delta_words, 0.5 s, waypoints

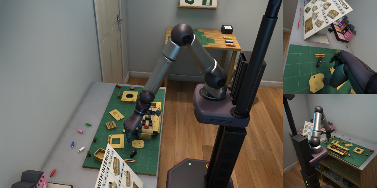R -36 906 876, 1 100 1, -70 1 -71, 36, tips 15 11 124, 15 82 125, 7 43 74, -10 40 66, -22 39 59. Base. Camera 1010, 0 58 82, 100 0 0

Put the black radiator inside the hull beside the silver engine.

R left 12 down 25 near 40 ccw 10 tipleft 1 open 1t500500500i500499500m500500500r500500500l500500500 B500500500
